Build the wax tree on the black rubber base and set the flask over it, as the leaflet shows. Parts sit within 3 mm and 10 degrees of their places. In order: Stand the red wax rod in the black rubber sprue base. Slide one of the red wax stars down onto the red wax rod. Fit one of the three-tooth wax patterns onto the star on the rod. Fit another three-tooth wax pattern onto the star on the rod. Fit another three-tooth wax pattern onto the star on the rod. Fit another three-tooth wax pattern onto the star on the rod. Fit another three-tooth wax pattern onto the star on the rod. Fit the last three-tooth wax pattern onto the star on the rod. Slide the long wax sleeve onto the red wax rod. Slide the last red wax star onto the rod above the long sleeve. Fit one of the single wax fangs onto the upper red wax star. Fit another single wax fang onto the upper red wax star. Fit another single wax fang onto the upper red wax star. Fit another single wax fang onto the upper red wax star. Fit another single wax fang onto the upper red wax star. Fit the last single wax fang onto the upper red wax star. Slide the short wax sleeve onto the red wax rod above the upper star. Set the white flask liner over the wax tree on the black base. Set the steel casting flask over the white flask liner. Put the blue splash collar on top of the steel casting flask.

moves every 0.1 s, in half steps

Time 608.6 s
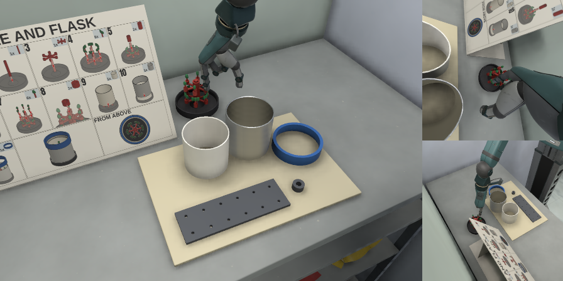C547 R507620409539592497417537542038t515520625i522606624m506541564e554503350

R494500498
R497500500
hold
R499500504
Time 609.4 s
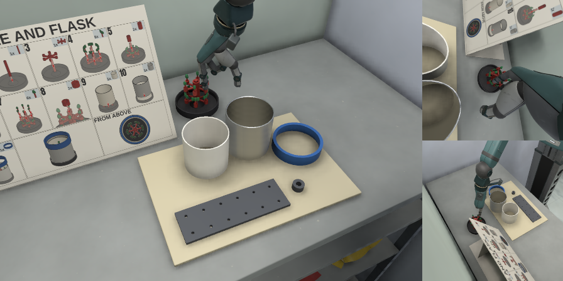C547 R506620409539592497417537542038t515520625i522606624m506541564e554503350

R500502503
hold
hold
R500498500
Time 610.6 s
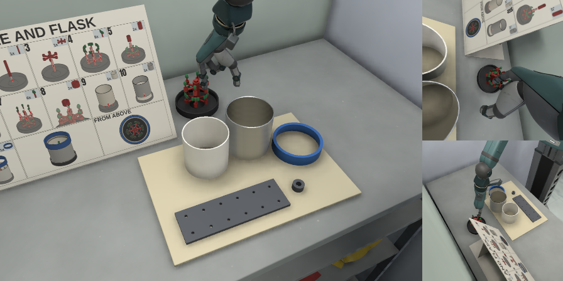C547 R506620410539592497417537542038t515520625i522606624m506541564e554504350

hold
R498500499
hold
R499500502
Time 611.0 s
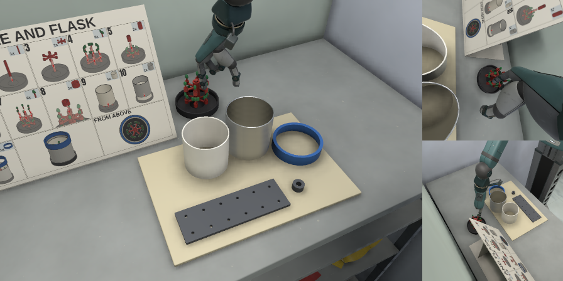C547 R505620410539592497417537542038t515520625i522606624m506541564e554504350

hold
R499500502
hold
hold
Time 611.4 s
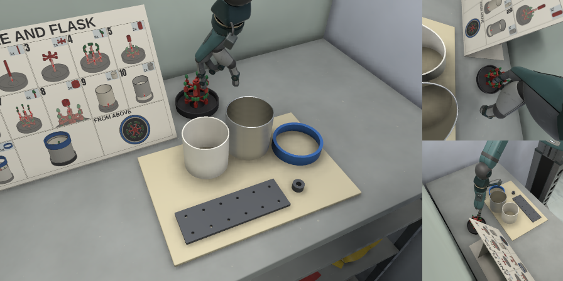C547 R505620410539592497417537542038t515520625i522606624m506541564e553504350

R500500500
hold
R499500502
hold
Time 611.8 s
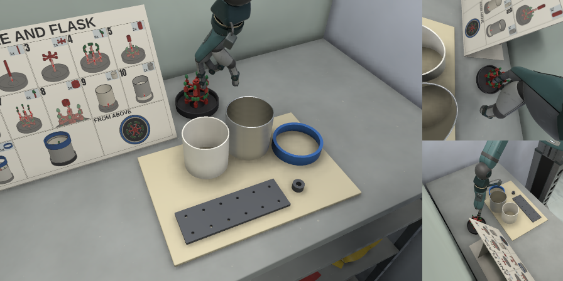C547 R505620410539592497417537542038t515520625i522606624m506541564e553505350

hold
R500500500
hold
R499500502
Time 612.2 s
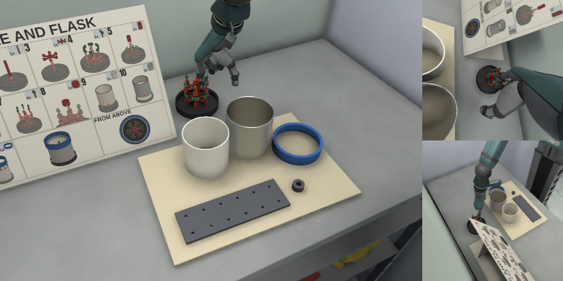C547 R505620410539592497417537542038t515520625i522606624m506541564e553505350

hold
R499500502
hold
hold
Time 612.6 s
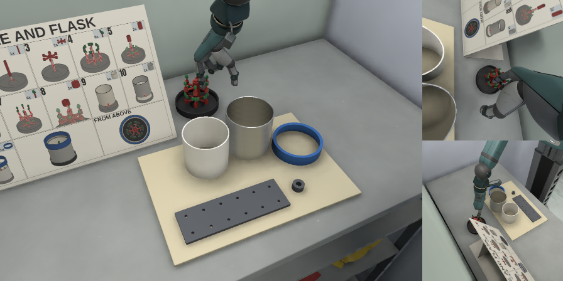C547 R505620410539592497417537542038t515520625i522606624m506541564e553505350

R499500502
hold
hold
R498500499
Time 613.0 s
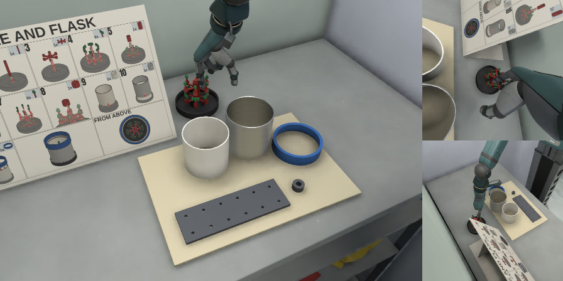C547 R504620411539592497417537542038t515520625i522606624m506541564e553505350

R497500497500498500500
R497500497
R497500497
R501500496
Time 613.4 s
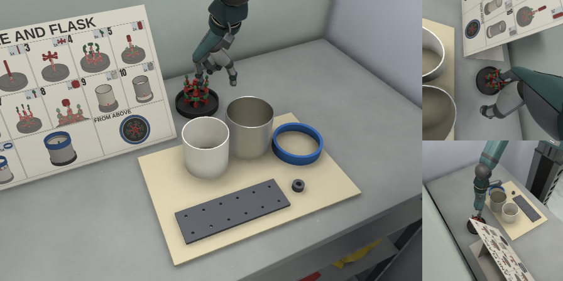C547 R504620410539592498417537541038t515520625i522606624m506541564e553505350

R506500492
R512498492
R514500493
R515500497500502500500
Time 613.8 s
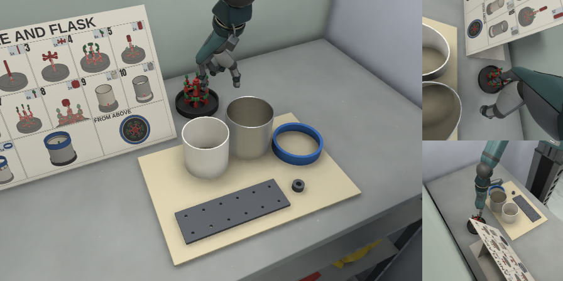C547 R506620409539592498417537541038t515520625i522606624m506541564e554503350

R516500500
R515498504500502500500
R512500507498504499500
R510500510
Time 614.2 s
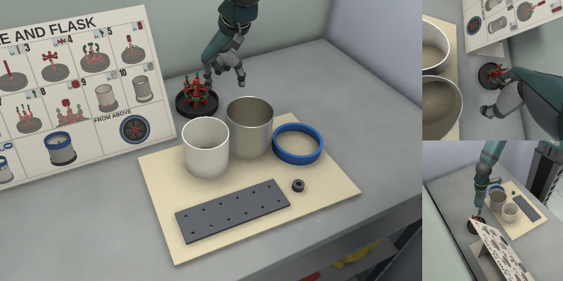C547 R509620410539592496418537543038t515520625i522606624m506541564e555502350

R508500512500502500500
hold
R503500503
hold
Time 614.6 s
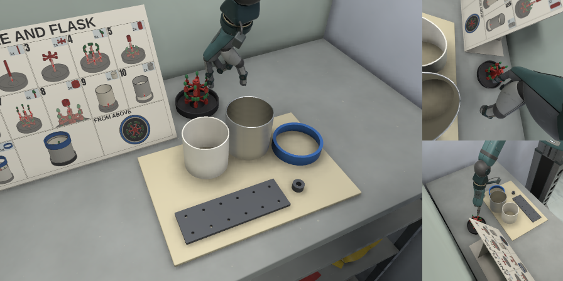C547 R510620411539592496418537544038t515520625i522606624m506541564e555503351

hold
R500502503499508502500
R501502506499516504500
R498502506498518506500
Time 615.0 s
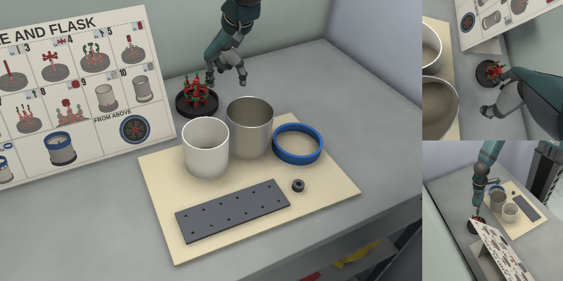C547 R510620411537593493420535549038t515520625i522606624m506541564e556503351

R496500505498518506500
R495502503498518506500
R493502505499516507500
R492502504499514504500
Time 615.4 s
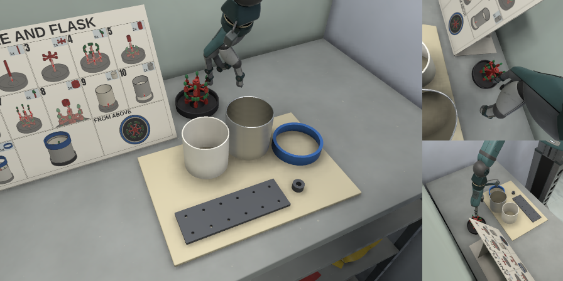C547 R508621412532594488426533558038t515520625i522606624m506541564e556504352

R492500501499514504500
hold
R497500500
R500500500500500500500
R500500500
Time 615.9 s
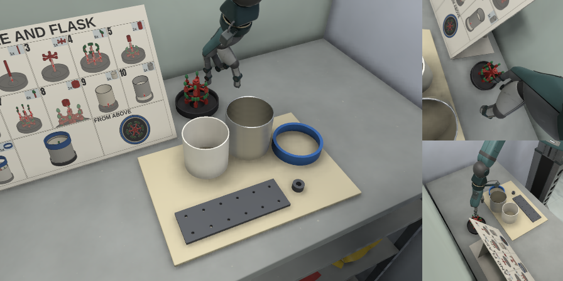C547 R507621412530594486428532562038t515520625i522606624m506541564e555504352

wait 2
R498500499
hold
R500500497
R500500497
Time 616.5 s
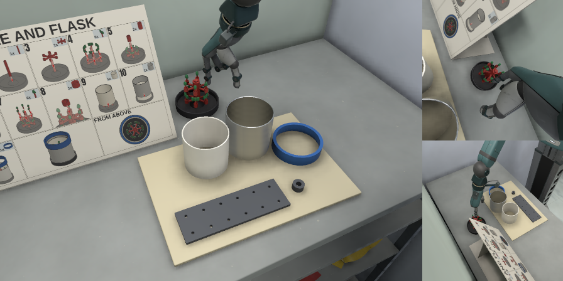C547 R507621412530594486428532562038t515520625i522606624m506541564e555504351

hold
R498500499
hold
hold
